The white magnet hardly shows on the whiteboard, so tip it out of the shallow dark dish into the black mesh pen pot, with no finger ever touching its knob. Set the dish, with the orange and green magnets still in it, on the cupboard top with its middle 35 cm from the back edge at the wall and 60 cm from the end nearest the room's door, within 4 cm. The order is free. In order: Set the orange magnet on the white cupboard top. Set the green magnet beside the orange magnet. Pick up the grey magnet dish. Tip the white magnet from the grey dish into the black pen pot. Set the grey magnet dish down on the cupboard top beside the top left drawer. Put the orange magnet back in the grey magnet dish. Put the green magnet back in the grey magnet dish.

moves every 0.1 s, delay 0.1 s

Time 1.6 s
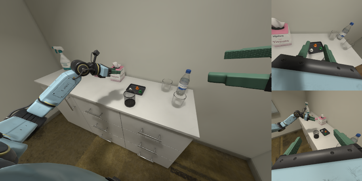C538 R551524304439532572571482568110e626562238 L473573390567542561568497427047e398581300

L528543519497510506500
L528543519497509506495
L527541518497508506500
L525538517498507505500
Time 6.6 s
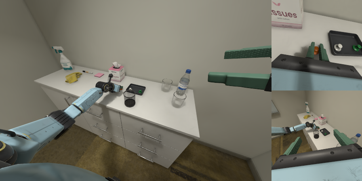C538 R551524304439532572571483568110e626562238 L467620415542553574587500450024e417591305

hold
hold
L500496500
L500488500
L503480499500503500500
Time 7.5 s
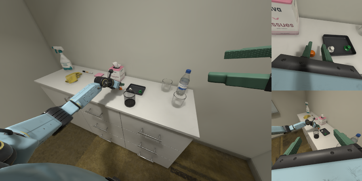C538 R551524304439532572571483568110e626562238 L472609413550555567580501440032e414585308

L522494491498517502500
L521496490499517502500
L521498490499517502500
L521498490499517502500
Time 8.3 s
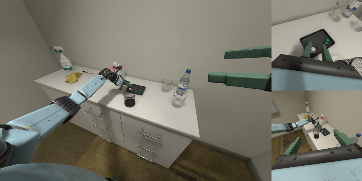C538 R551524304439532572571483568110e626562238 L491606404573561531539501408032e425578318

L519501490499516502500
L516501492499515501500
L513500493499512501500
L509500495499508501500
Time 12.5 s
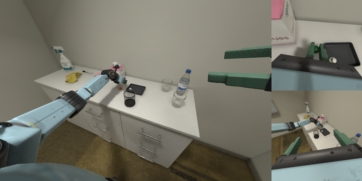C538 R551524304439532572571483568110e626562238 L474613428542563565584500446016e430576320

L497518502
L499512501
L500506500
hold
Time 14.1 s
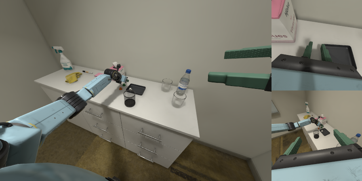C538 R551524304439532572571483568110e626562238 L482609423537565566587500451029e430578320

L539497480497496501500
L539499480497496501500
L540500479498496501500
L538500480498496501496
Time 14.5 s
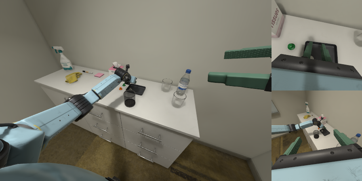C538 R551524304439532572571483568110e626562238 L500608414532568566590500457029e438581319

L536501481497496501500
L533501483498497501500e519498502
L528501485498498501500e513493504
L521501489498498501500e509491505
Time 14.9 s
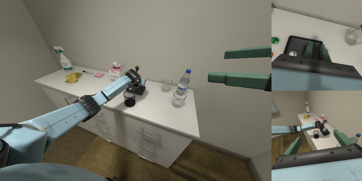C538 R551524304439532572571483568110e626562238 L514608407527571565592500462025e446580320

L517500491e507491506
L510501494499499500500e503494504
L504500498e501496502
hold
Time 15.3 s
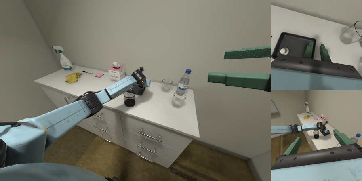C538 R551524304439532572571483568110e626562238 L519608405526572565593500463025e448578321

hold
hold
L501506503
L502512506e505497502
L504517509e507494503
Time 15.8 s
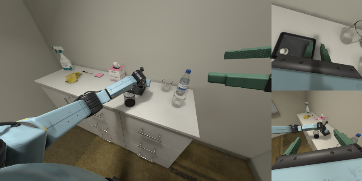C538 R551524304439532572571482568110e626562238 L519610406526572565593500463025e449577321

L503519511e511496502
L503519508500499500500e512500499
L503516505
L501511504
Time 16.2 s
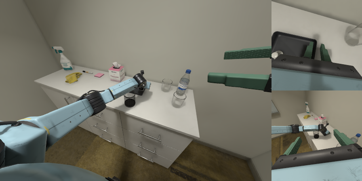C538 R551524304439532572571483568110e626562238 L520618409525572565593500464025e453576321

L500508502
hold
hold
L500500500500500500475
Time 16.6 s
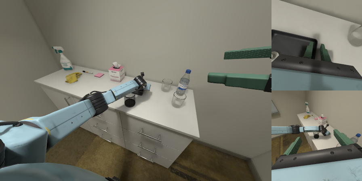C538 R551524304439532572571483568110e626562238 L520621410525572565593500464025e454577321

hold
hold
hold
hold
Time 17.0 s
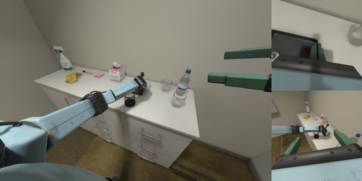C538 R551524304439532572571483568110e626562238 L520621410525572565593500464002e454577321

hold
L500491500
L500480500
L500468499499500500500
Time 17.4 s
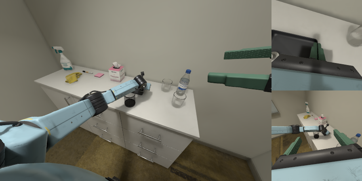C538 R551524304439532572571483568110e626562238 L520617410525572565593500464002e453576322

L501459496497500499500
L500454489494500498500
L500454481492500497500
L500459470489501496500
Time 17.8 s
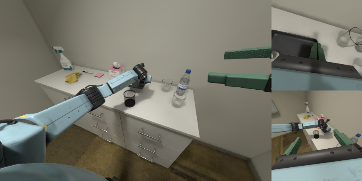C538 R551524304439532572571483568110e626562238 L521598405528575559593494464002e449570325

L500465462487501495500
L500473455487500494500
L500478451486500494500
L500483448485500494500
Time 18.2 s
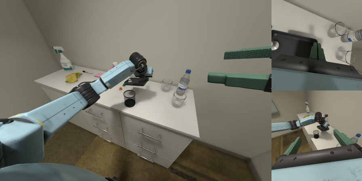C538 R551524304439532572571483568110e626562238 L521585387535582545592479467002e443569326

L500485448485500494500
L499487450484500494500
L498487456484500494500
L498488465485501495500
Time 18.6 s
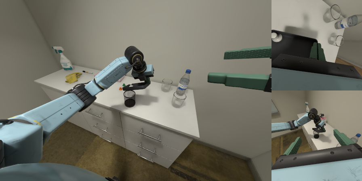C538 R551524304439532572571483568110e626562238 L520579366543586526589464473002e439571325

L498489473486501495500
L499491480488500495500
L499493486491500496500e502505498
L499496493495500498500
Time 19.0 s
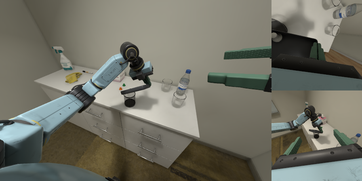C538 R551524304439532572571482568110e626562238 L519575357549586511586454479002e439572324

L500499498
hold
hold
L499497503495500498500
L498494505489500496500
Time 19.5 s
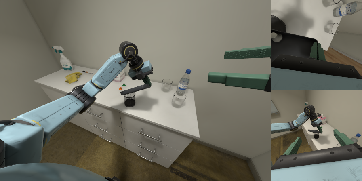C538 R551524304439532572571483568110e626562238 L519574356550586509586452481002e440572324

L497492508486500494500e500492504
L496492510485500493500e495489505
L494493512484500493500
L494493513484500493500
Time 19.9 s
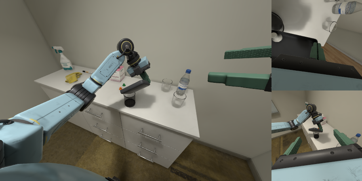C538 R551524304439532572571482568110e626562238 L518571360558581491581441492002e439568326

L494494513484500493500
L494495514484500493500
L494497515484500493500
L494499515484500494500
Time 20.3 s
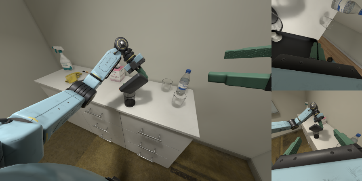C538 R551524304439532572571483568110e626562238 L515568366566569472574433508002e443565327

L494499514485500494500e505484505
L494500513486499494500
L495500511490499496500
L497501507493500497500
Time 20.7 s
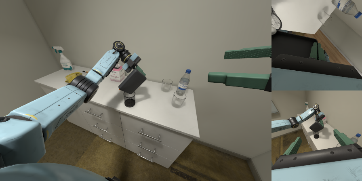C538 R551524304439532572571482568110e626562238 L513568372572555458567429523002e446559329

L499500503
L500500501499500500500
L500500500
hold
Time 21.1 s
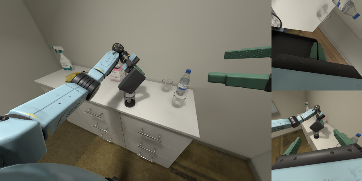C538 R551524304439532572571482568110e626562238 L512568373573552456566429526002e447558329

hold
hold
hold
hold
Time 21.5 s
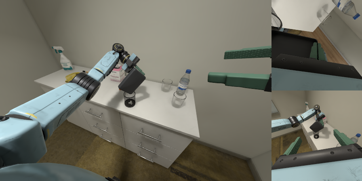C538 R551524304439532572571483568110e626562238 L512569373573552456566429526002e447558329

hold
hold
hold
L500498496504501502500
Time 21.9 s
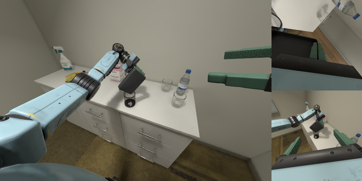C538 R551524304439532572571483568110e626562238 L512569373573552456566429526002e447558329

L500496492510502504500
L499495490514503506500
L497494490515503506500
L494494493516503506500e483498500
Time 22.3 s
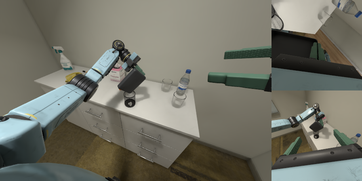C538 R551524304439532572571483568110e626562238 L512567370568563463571431513002e442560329

L490497497516503506500e479494500
L486501500516504506500
L484505502516504506500
L482509504517503506500
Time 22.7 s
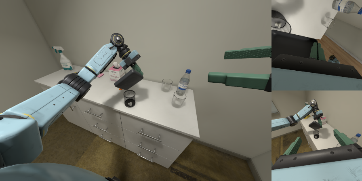C538 R551524304439532572571483568110e626562238 L507566369560577477577437492002e433559328

L479510506517503505500
L477512508517503505500
L476513509516503505500
L476516510517503505500
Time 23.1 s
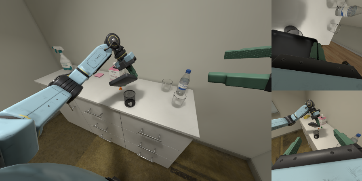C538 R551524304439532572571483568110e626562238 L498571372553585496581448474002e423561325

L475518511517503505500
L475523511517503505500
L476527511517503504500
L477531510517503504500
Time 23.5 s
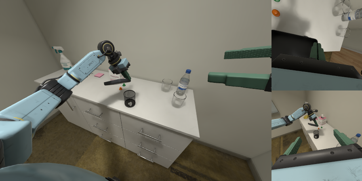C538 R551524304439532572571483568110e626562238 L487580376547587516583463458002e411564319

L477533510517503504500
L479535510517503503500e476515478
L481536509517503503500e479517477
L484536507518503503500
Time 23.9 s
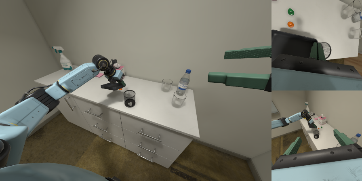C538 R551524304439532572571483568110e626562238 L478595381543583535582479447002e401570310

L487535504517503503500
L491535502515503502500
L494534501512502502500
L497531500507501501500
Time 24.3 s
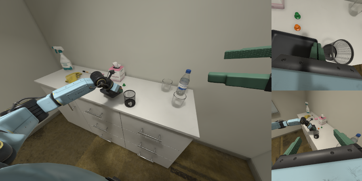C538 R551524304439532572571483568110e626562238 L473610383542574552580497440002e395575302

L499526500503500500500
L500519500
L500513500
L500506500
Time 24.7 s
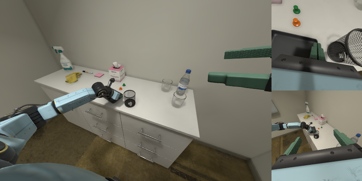C538 R551524304439532572571483568110e626562238 L472620383542572556580500440002e396578300

hold
hold
L500502500500500500522
hold
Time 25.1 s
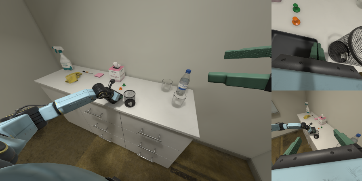C538 R551524304439532572571482568110e626562238 L472621383542572556580500440010e396579300

hold
L500499500
L500495500
L500487500
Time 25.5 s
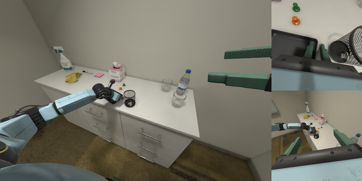C538 R551524304439532572571483568110e626562238 L472621383542572556580500440024e396579300

L498479505501498499500
L493473515504495498503
L489474524506492496505
L486483530508489495500
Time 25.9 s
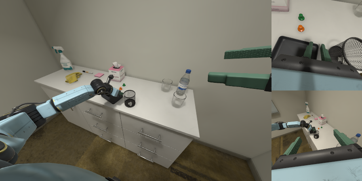C538 R551524304439532572571483568110e626562238 L469610388540567562584500445029e395576301

L485490531508489495500
L486495528507490496500
L489497523507491497503
L492499517505493498500
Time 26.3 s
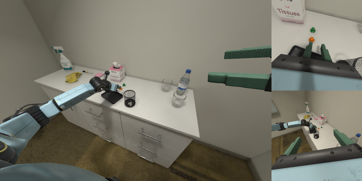C538 R551524304439532572571483568110e626562238 L464607400534557575591500459032e398580301

L495499510503496498500
hold
L499500501
L500500500
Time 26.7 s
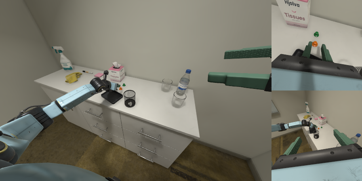C538 R551524304439532572571483568110e626562238 L462607403532555577592500462032e399581301

hold
L502503503
L504508510
L506513516
L507517521
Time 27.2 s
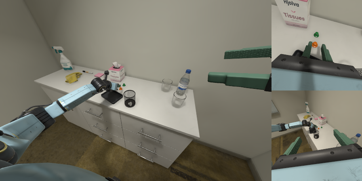C538 R551524304439532572571483568110e626562238 L463610406532555577592500462032e403582303

L507518520
L506518515
L504514510
L503511506
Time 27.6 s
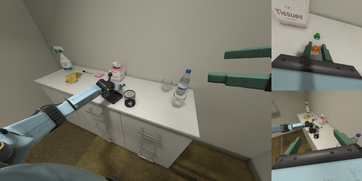C538 R551524304439532572571483568110e626562238 L466617413532555577592500462032e411585307

L501507504
hold
hold
L500500500500500500482
